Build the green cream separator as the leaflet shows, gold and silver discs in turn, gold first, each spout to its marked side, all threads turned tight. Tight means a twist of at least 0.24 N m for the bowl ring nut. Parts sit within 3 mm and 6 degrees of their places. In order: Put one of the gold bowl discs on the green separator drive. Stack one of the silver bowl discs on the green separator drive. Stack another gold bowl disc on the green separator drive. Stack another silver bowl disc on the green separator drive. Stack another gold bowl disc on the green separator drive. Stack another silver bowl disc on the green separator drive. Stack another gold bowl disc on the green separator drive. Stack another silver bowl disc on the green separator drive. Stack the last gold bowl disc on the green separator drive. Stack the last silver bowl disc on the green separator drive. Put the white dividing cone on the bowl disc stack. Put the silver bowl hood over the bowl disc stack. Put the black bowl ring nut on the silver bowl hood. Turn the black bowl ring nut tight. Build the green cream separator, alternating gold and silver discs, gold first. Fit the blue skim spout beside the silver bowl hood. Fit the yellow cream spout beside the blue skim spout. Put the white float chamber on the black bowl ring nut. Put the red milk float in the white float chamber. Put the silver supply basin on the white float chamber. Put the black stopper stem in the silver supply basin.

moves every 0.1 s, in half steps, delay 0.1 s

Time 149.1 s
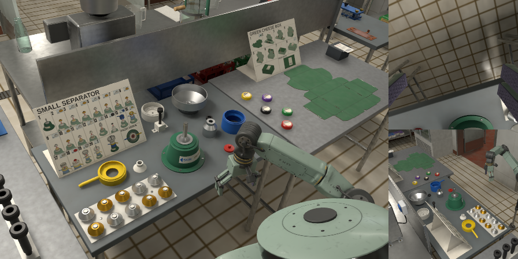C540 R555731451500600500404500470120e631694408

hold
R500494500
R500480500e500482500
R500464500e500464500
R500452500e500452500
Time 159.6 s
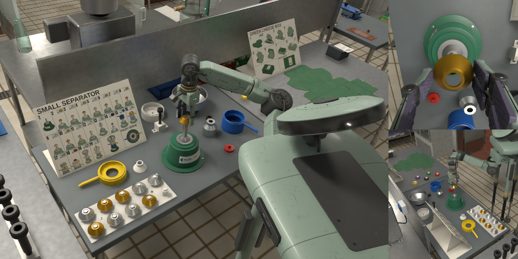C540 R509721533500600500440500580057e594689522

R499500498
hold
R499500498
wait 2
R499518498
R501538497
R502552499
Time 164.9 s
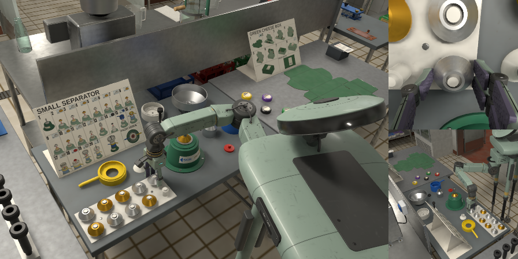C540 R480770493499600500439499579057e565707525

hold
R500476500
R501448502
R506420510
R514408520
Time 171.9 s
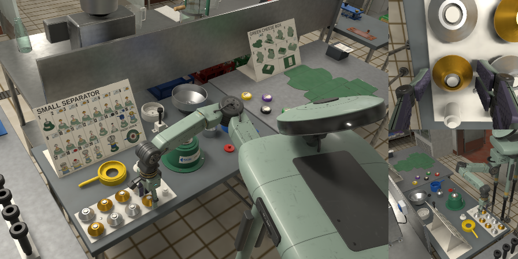C540 R477770466500600500439500579066e550698518

hold
hold
hold
hold
R500472500
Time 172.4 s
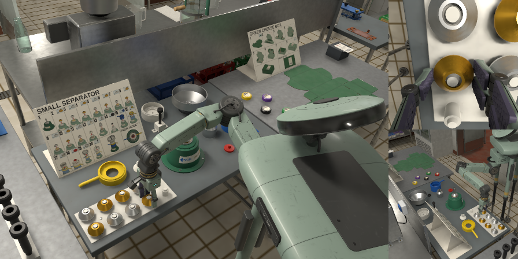C540 R477770466500600500439500579056e550698518

R501442504
R510420520
R520414541
R530416561
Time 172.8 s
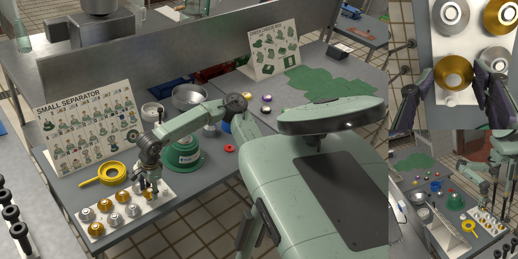C540 R478758469500600500439500579056e553694518

R538424575
R542432585500500500500
R542434587
R542436585
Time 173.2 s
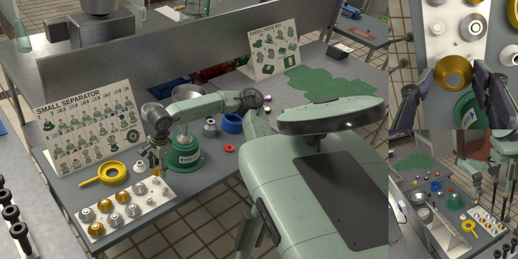C540 R486742484499600500439500579056e567689520

R542436587
R543436588
R545440588
R547448593
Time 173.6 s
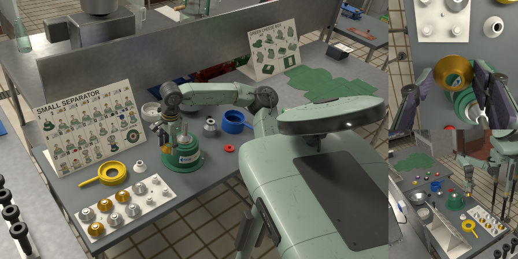C540 R494729502499600500439500579056e580686521

R548458595
R548474601
R547486598
R542496585
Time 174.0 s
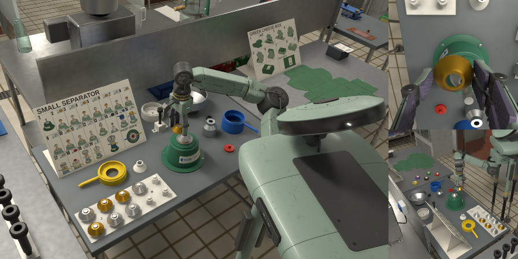C540 R504722522499600500439500579056e590686521

R533500562
R517500532
R505500513
hold
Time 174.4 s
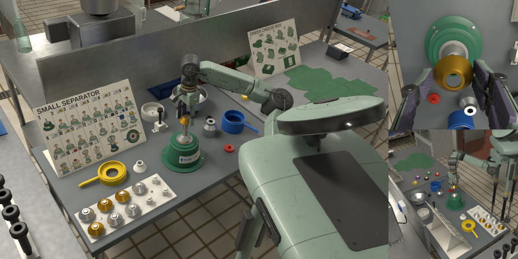C540 R509721533500600500439500579056e595688521

hold
R499516498
R499534498
R500548500
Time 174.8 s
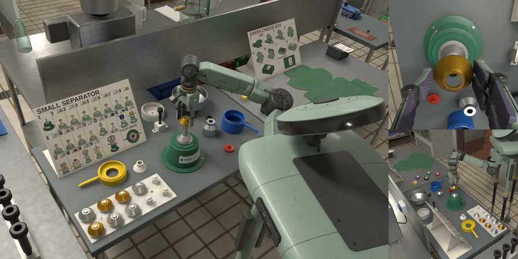C540 R509723533500600500439500579056e595688521

R500552500
R500560500
R500568500
R500564500
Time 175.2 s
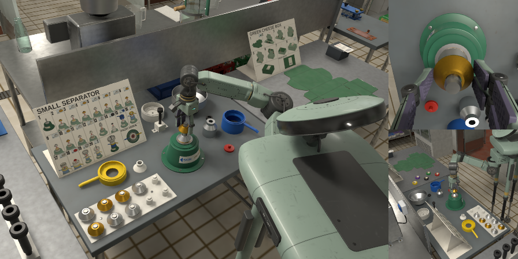C540 R509735533500600500439500579057e596693523

R500548500
R500528500
R500514500500500500509
hold
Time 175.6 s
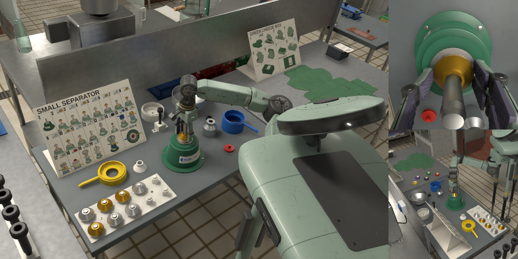C540 R509743533500600500439500579056e598698524

hold
hold
hold
hold
R496474495
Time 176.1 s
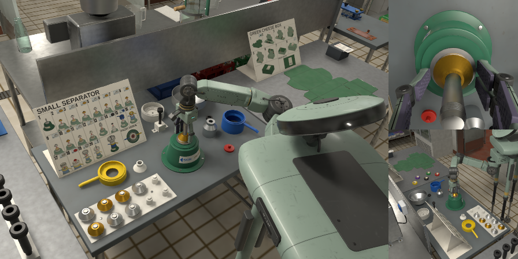C540 R509744533500600500439500579066e598698525

R492450490
R480446476
R466464462
R448492443
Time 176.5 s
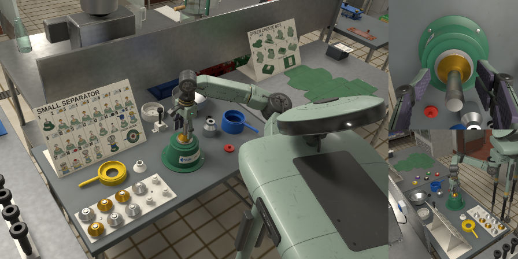C540 R507736530500600500439500579066e595694524

R435516427
R429534416
R426540415
R427542417e423514500
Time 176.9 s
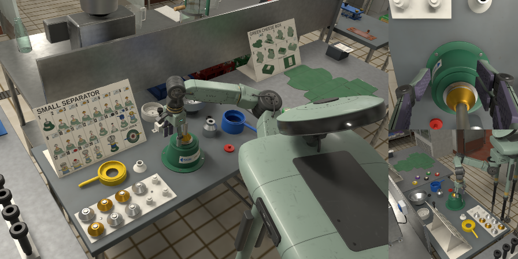C540 R495738517500600500439500579066e584693524

R427542417e419518497
R429546418
R428550419
R431554422
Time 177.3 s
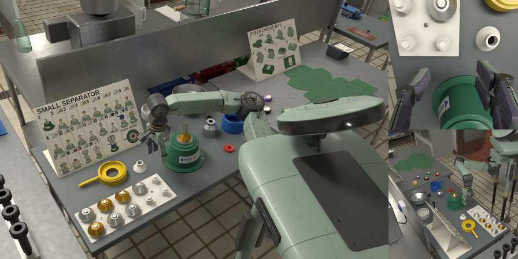C540 R481747499500600500439500579066e567695523

R436554429
R449546441
R460536453
R478520476
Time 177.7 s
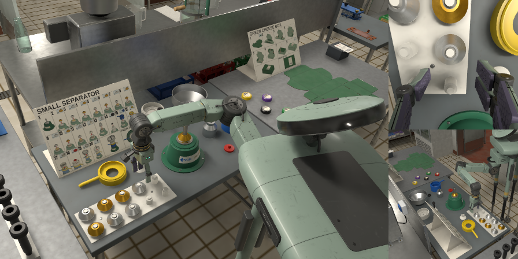C540 R468757484501600500439500579066e551699519

hold
hold
hold
hold
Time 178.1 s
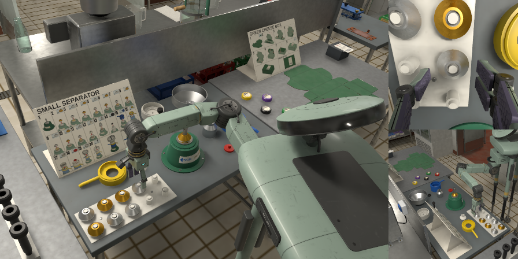C540 R465760481500600500439500579066e548700518

hold
hold
R501498502
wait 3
R502522499
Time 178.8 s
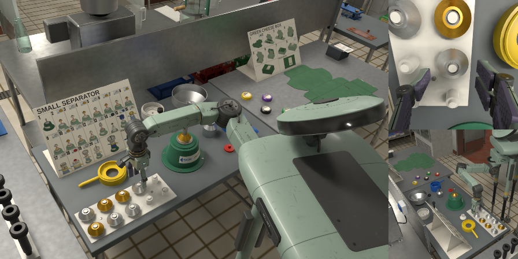C540 R465760482500600500439500579066e548700518

R502542499500498500500
R500550500
R498542501
R500526500
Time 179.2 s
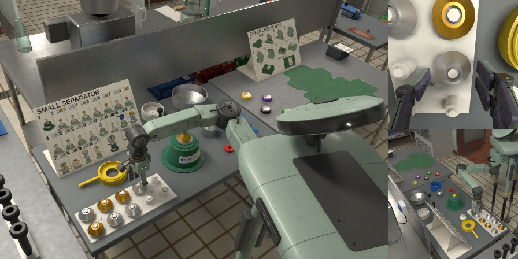C540 R465766482500600500439500579066e548703518

R500512500
hold
hold
R500500500500500500488
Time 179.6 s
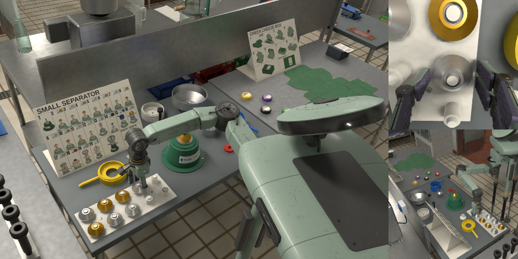C540 R465770482500600500438500579066e548705519

hold
hold
hold
hold
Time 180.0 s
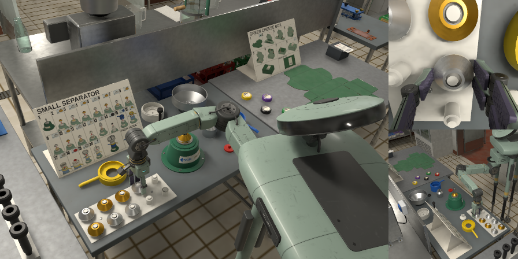C540 R465770482500600500438500579057e548705519

hold
R500474500
R503448503
R512422515
R526414528
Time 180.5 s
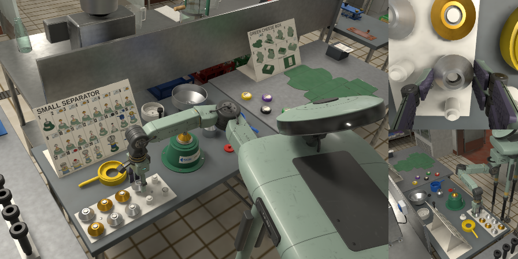C540 R465765482500600500438500579057e548703518

R538414543
R546418553
R551422559
R554426562
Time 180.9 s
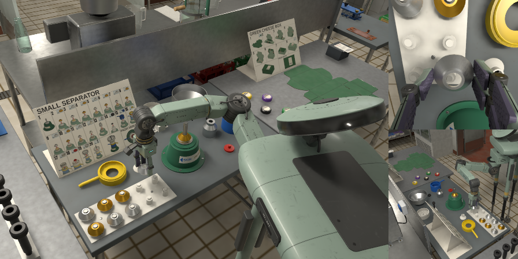C540 R472748490499600500438500579057e557695520

R556430566
R558436565
R561440568
R564444571
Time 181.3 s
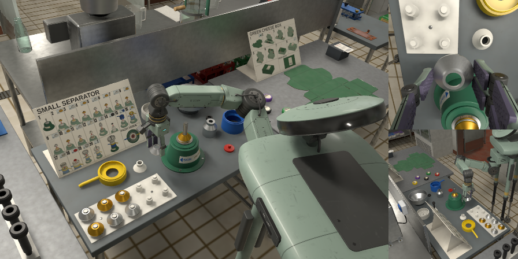C540 R483733503499600500438500579057e570690521

R563454574
R565462578
R571472582
R570484580
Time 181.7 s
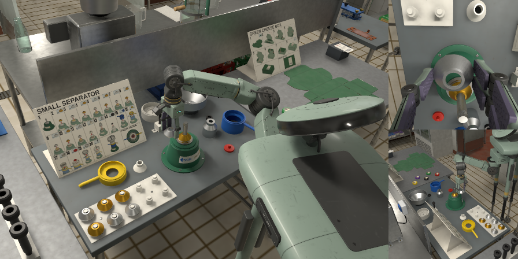C540 R496723518500600500438500579057e583687522

R558496565
R542502548
R523504525
hold
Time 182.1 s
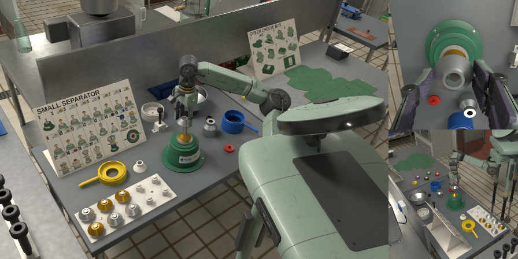C540 R508721532500600500438500579057e593689522

R500500500
hold
R500502500
R500516500
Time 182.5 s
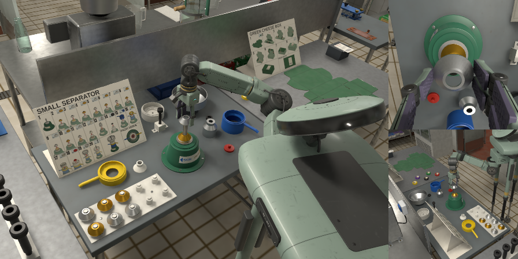C540 R509721533500600500438500579057e594689522

R500534500
R500544500
R500546500
R500556500
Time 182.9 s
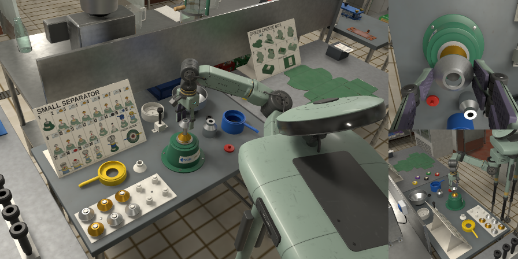C540 R509727533500600500439500579057e595692523

R500564500
R501562502
R501546502
R500526500
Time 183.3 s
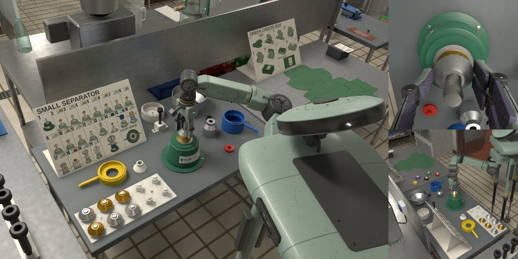C540 R509739533500600500438500579057e597698524

R500514500500500500510
hold
hold
hold
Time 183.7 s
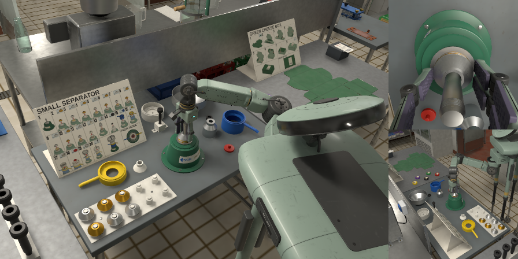C540 R509743533500600500439500579061e598699525

hold
hold
R497474497
R492452490
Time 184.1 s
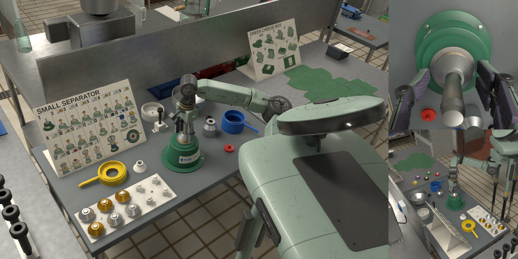C540 R509743533500600500438500579067e598699525

R481444478
R467458464
R447478446
R433500432
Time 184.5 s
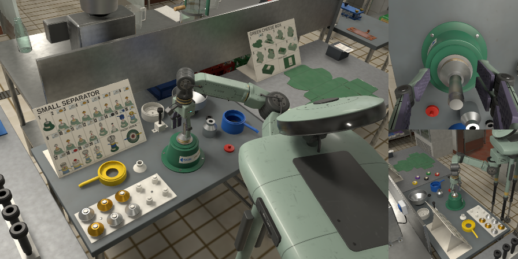C540 R504733528500600500438500579067e593694524

R425516424
R425522422e425504499
R424524420
R424526420
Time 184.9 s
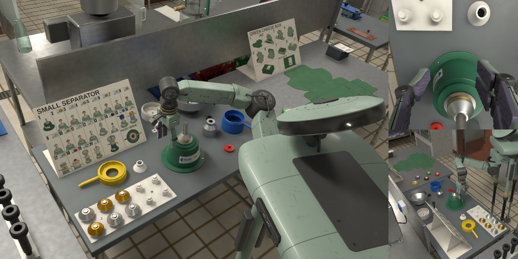C540 R490736512500600500438500579067e579692523

R424526420
R425526422
R427530423
R427536423
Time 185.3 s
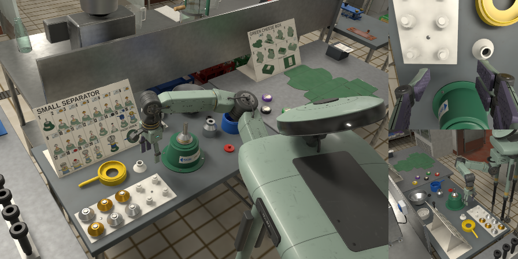C540 R474741496501600500438500579067e562693521

R428546425
R430550431
R434558431
R439556436
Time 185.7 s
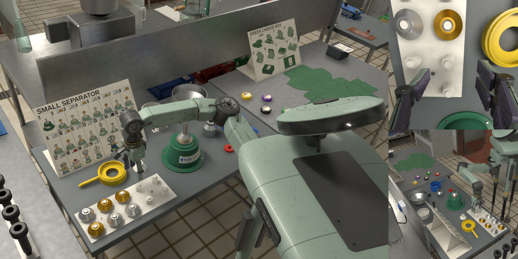C540 R460751480501600500438500579067e545696515

R450548449
R461536461
R479520480
hold
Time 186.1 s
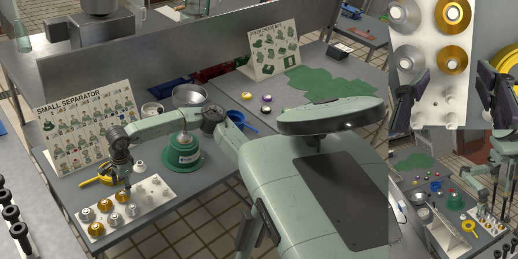C540 R451760470501600500438500579067e533701509

hold
hold
R500520500501502502500
R499540498
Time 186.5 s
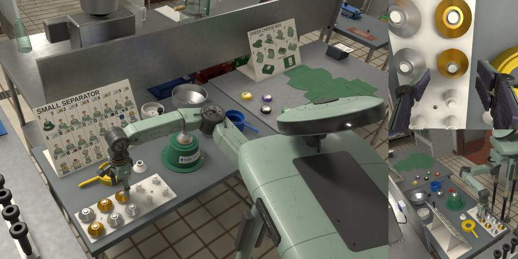C540 R450760470500600500439500579067e532701508

R500550500
R500542500
R500526500
R502514499
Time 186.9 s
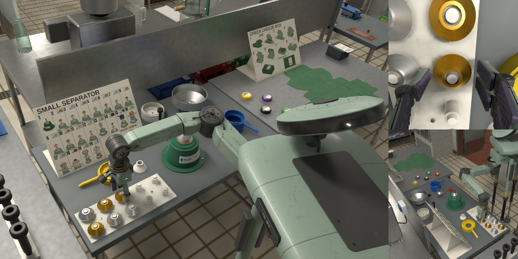C540 R450769470500600500439499579067e532705509

hold
R500500500
hold
R500500500500500500487
R500500500
hold
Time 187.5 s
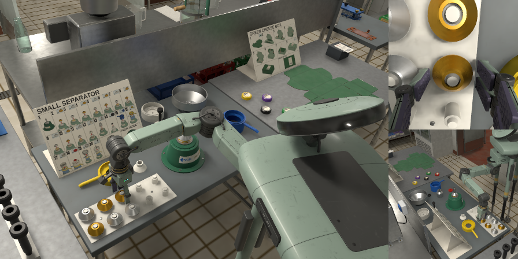C540 R450770470500600500439499579067e532706509

hold
hold
hold
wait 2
R500474500
